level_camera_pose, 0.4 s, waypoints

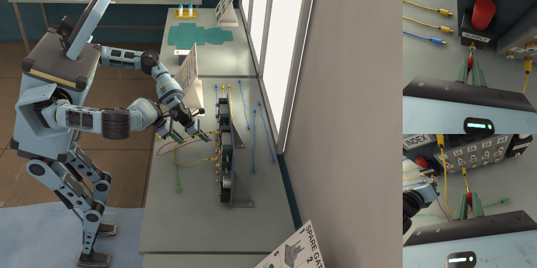R -79 1039 1322, 65 76 0, 0 0 -100, 12. L 40 1160 1489, 65 76 1, 1 0 -100, 12. Base. Camera 1218, 1 61 80, 100 -1 0
R480760580565576500500500400012 L510790622565576501501500400012 B500500500

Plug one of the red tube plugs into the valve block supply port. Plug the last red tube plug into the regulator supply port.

R480760580565576500500500400000 L513790622565576501501500400000
